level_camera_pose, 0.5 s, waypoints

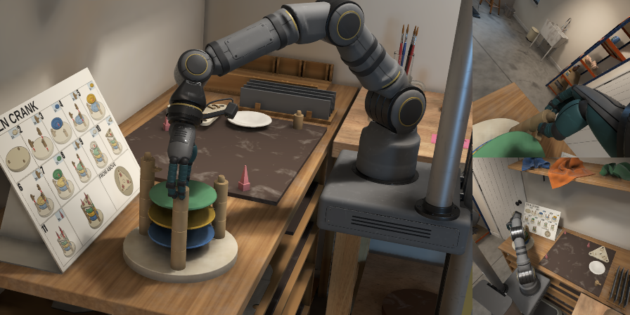R -62 553 1163, 1 100 0, -20 0 -98, 21, tips 12 21 104, 17 55 105, 3 55 105. Base. Camera 1589, 2 39 92, 100 -6 0
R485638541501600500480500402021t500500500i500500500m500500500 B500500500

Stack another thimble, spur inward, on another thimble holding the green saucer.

R484638541501600500480500402024t500498500i501502500m500502500
